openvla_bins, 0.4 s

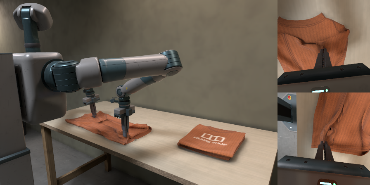R -77 245 1172, 3 98 19, 63 -17 76, 5. L -352 185 1591, 12 95 30, 63 -30 72, 3. Base. Camera 503, -3 -98 -19

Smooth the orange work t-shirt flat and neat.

120 104 117 128 128 128 14 128 128 128 128 128 128 0 128 128 128
